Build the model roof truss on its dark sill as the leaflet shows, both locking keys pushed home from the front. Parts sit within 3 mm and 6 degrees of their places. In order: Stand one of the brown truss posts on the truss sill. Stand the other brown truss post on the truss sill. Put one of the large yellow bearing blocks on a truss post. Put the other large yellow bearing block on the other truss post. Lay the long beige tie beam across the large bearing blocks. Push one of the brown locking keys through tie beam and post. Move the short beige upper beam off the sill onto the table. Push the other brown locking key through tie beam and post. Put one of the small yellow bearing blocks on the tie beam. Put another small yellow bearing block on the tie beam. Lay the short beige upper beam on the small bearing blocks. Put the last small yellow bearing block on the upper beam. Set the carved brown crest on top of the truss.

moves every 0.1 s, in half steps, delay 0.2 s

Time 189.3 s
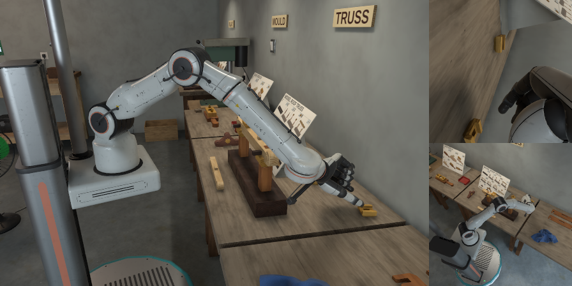C522 R611636459582557493509500600042t522523676i521610678m509562606r486557594l469556585e482532462

hold
R506506500t500502500i500498500
R515518498t500507500i500494500m500500498r500500498l501500498
R525530493t500502500i500498500m499500500r499500500l501500500
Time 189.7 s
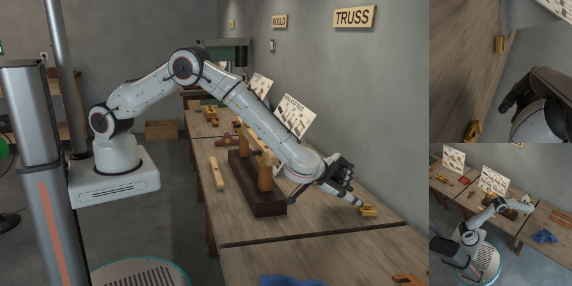C522 R611636460582557493509500600042t522523676i521610678m509562606r486557594l469556585e482532462

R532536492501500501500t500508499i500493499m500500498r500500498l501500499
R534536493t500498500i500501500m500500501r500500501l500500501
R528532496
R521524498
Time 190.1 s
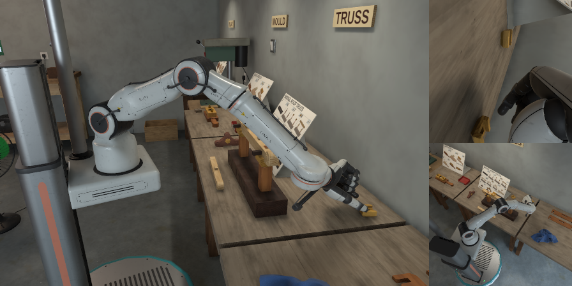C522 R617643458581558493509499600033t522529676i522604678m509562604r486557593l470556584e487543460

R514514500500500497500
R506504500
hold
hold
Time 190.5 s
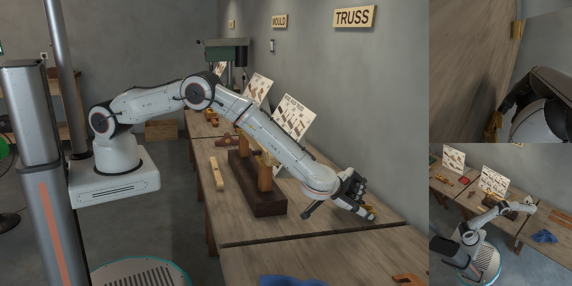C522 R621648458581558493509499600038t522526676i522607678m509562605r486557594l470556585e490549460

Rt500503500i500497500
Rt500508500i500491500
Rt500512500i500488500
Rt500511500i500489500
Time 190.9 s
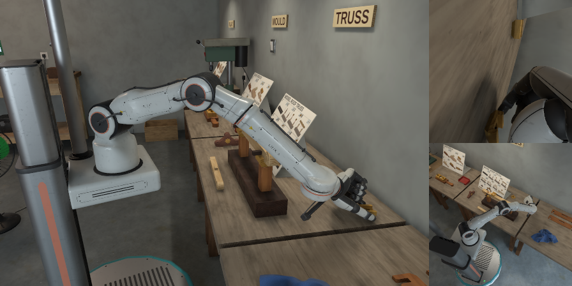C522 R622648458582557493509499600036t522527676i522605678m509562605r486557594l470556585e490549460

Rt500503501i500494500
Rt500500499i500496499
R499498501t501506498i501491497m500500497r500501497l501500497
Rt501513496i502487496m500499495r500500496
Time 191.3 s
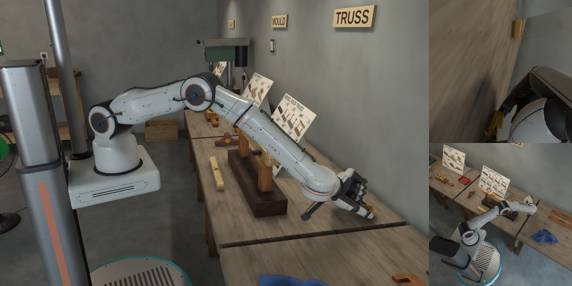C522 R622648458582557493509499600023t521535677i522597679m509562605r486557594l470556585e490549460

Rt501515497i501487497r500500496l501501496
Rt501515497i501487497m500500495r500500496l501501496
Rm500500495r500500496
Rm500500496r500501496l500501497
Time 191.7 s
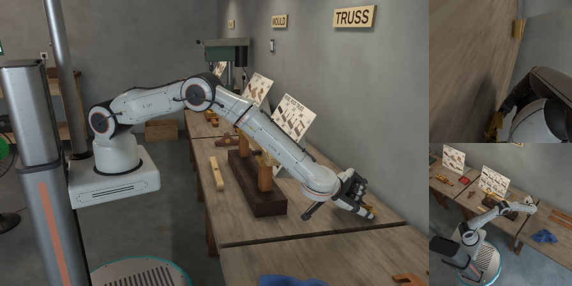C522 R622648458582557493509499600022t522535676i522595678m509561601r486557590l470556581e490549460

Rm500500496r500501496l500501497
R497494500m500500496r499501496l500501497
R497474500m500500496r499501496l500501497
R496450502m500501496r499501497l500501497
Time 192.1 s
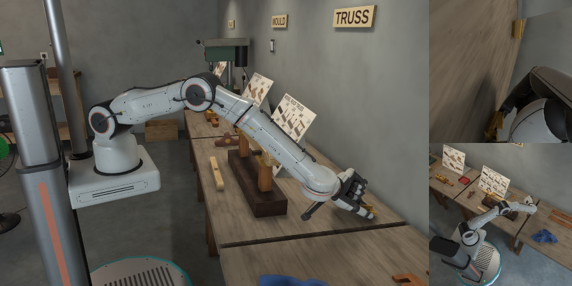C522 R622648458582557493509499600022t522535676i521595678m509562595r486558584l470558576e490549460

R494424503500502503500
R492408506502504507500m500502498r500502498l500501498
R485394510503508508500
R475390515503512508500
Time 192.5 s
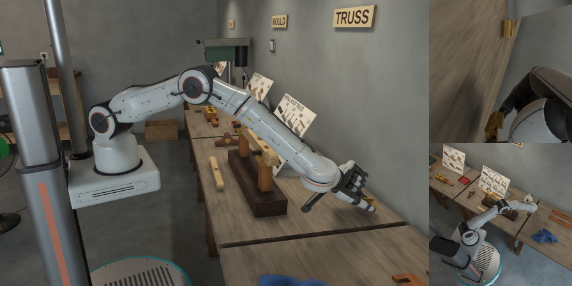C522 R621637458581558493510499600023t522535676i521595678m509563590r486559581l469559573e486539462

R465392520502518510500
R458396524502524510500
R451402529502530510500
R445410533500532508500
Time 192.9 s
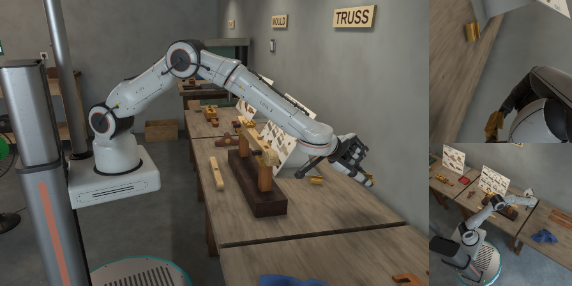C522 R615614461576563485521498598023t522535676i521595678m509564589r486560580l469560572e475519469

R436418536500534506500
R431422539499538504500
R426432541497540503500
R426442541496538502500
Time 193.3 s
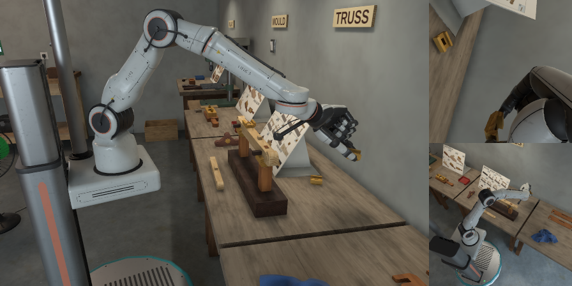C522 R602596467567567468544498590023t522535676i521595678m509564589r486560580l469560572e456500480

R422450542497538500500
R418454544496538499500
R415464544494538497500
R415472544494536497500
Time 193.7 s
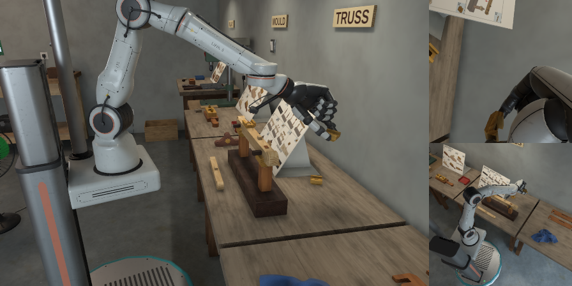C522 R588584474557567452565499576023t522535676i521595678m509564589r486560580l469560572e440493487

R415480544494536497500
R415484544494536497500
R415490544493536499500
R415496544493536499500
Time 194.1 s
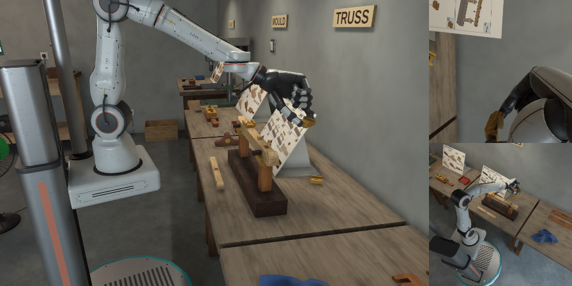C522 R567576483542563435585498553023t522535676i521595678m509564589r486560580l469560572e420488492

R417504545494536500500
R422512545494536500500
R433532539494534503500
R446550532494528503500
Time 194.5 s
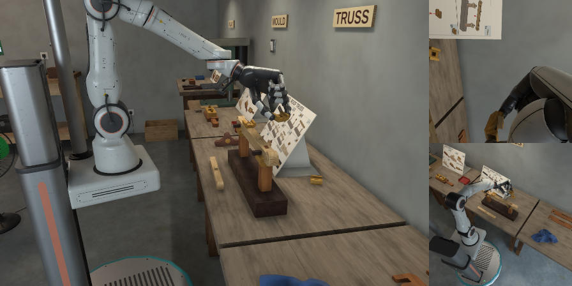C522 R548576492526560424595497530023t522535676i521595678m509564589r486560580l469560572e416488493

R468554517496518504500
R487546505
R497526500
R499508499
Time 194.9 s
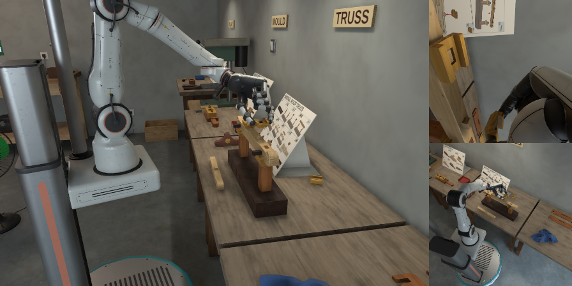C522 R538585497513558420599498515023t522535676i521595678m509564589r486560580l469560572e423489498

hold
R499500499
Rt499514497r499501499
hold
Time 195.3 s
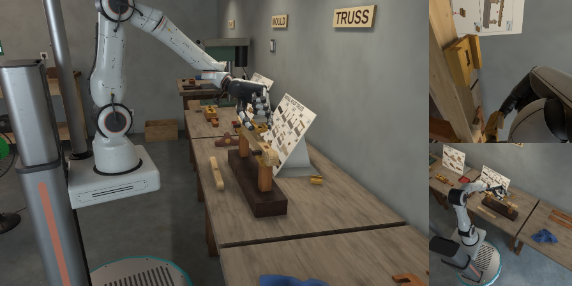C522 R538587497512558419599499514023t522535676i521595678m509564589r486560580l469560572e423489498

R500500497
hold
R500500497
hold
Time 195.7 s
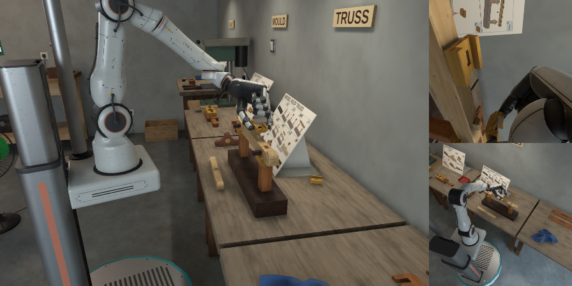C522 R538587497512558419599499514023t520535676i521595678m509564589r485561579l469560572e424489498

hold
R499504499t502514497r500501500
R499510499500502497500
R499512499501502496500
R499512499501502496500
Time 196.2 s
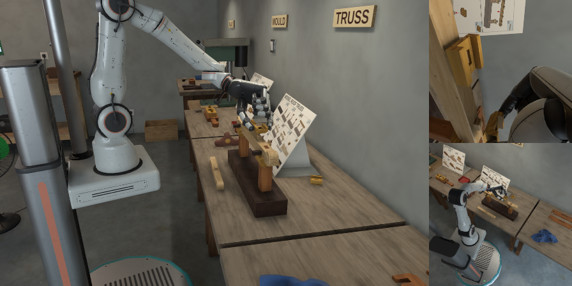C522 R538589497512558419599498514023t521535676i521595678m509564589r485561579l469560572e424489499

R499510499
R499508499
R499506499
R499504499
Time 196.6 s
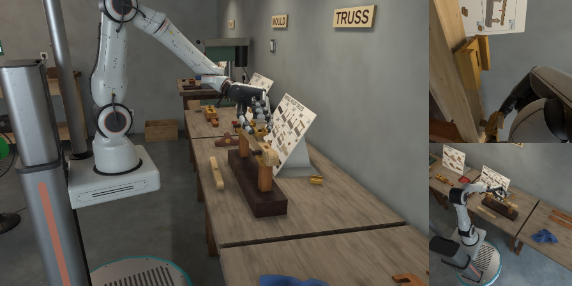C522 R538591497512558419599496513023t521535676i521595678m509564589r485561579l469560572e426489499

R499504499
R500506497
R500508497
R499510499
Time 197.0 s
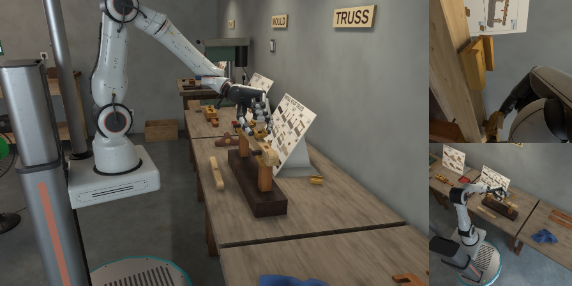C522 R538592497512558419599496513023t521535676i521595678m509564589r485561579l469560572e426489500

R499510499501500499500
R499510499
hold
hold
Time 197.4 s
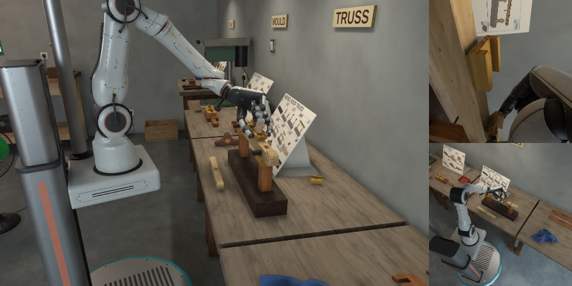C522 R538595497513558420599496513023t520535676i521595678m509564589r485561579l469560572e428490500

hold
Rt501507499i501493499
Rt501500500i500499500
Rt500499500i500501500
Rt500498500i500501500
Rt500498500i500502500
Rt500497500i500502500
Rt501492500i500509500m500499506r500497504l501498505
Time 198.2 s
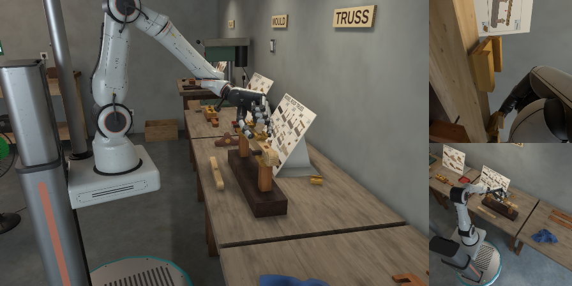C522 R538595497513558420599496513027t520533676i521598678m509564589r485561579l469560572e428490501

Rt501494501m500499508r501496505l500498504
Rm500500508r500498508l501497508
Rt501499500m499500508r500499505l501499505
Rm499499507r500500504l501500504
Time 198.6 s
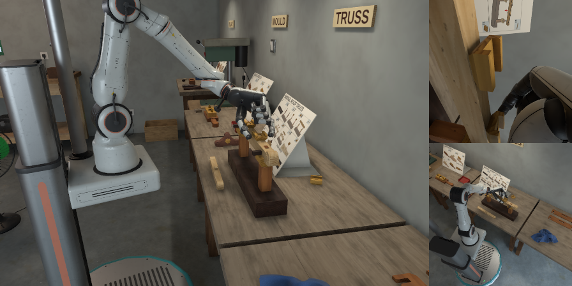C522 R538595497513558420599496513037t520526677i521606678m509563596r486558584l469557576e428490501

Rm500499506r500500503l500500502
Rm500500503r500500503l500500502
Rr500500503l500500502
Rm500500501r500500503l501500502
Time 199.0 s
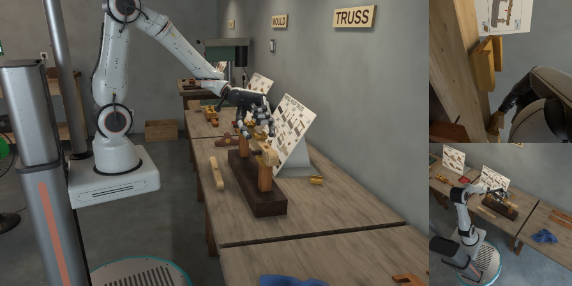C522 R538595497513558420599496513037t521526676i521607678m509562605r486557591l469556582e428490501

hold
R499490507l501499501
R495474520
R493454537
R489438553
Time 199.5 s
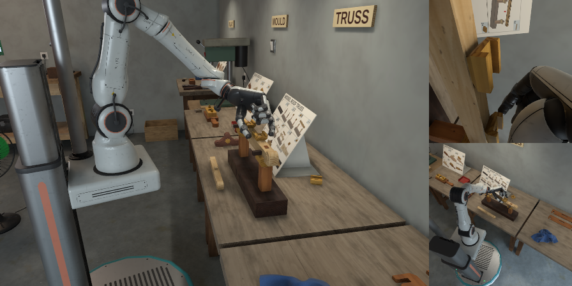C522 R538593499513558420599496513037t521526676i521607678m509562605r486557593l470556584e427489500

R482426563500498503500
R475424570
R464432576
R453446579503502503500
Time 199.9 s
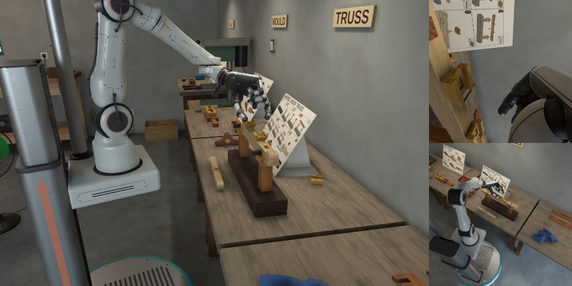C522 R534578512514559420599496514037t521526676i521607678m509562605r486557593l470556584e421489499

R442466580
R432490579503502503500
R428516577503502506500
R429538570503502506500
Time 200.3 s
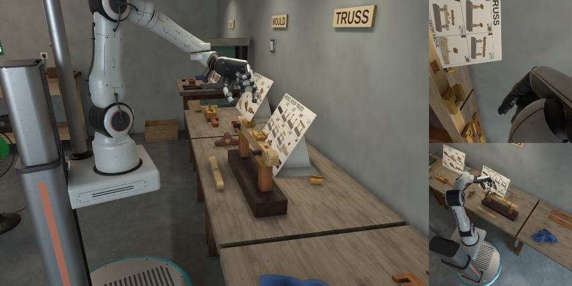C522 R522571530513560421599497514037t521526676i521607678m509562605r486557593l470556584e419488500

R434558562
R438572552503502503500
R445584541504502504500
R454592531
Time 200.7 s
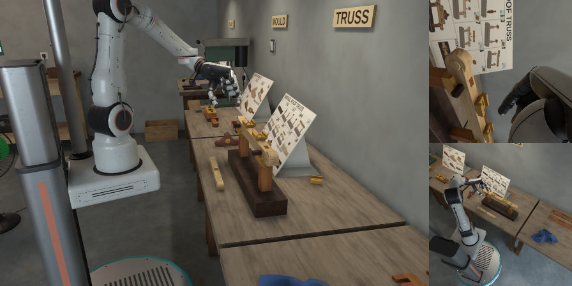C522 R507582544512562422599498514037t521526676i521607678m509562605r486557593l470556584e421490508

R463602522504500504500
R468606514
R475608504
R484608496504502501500
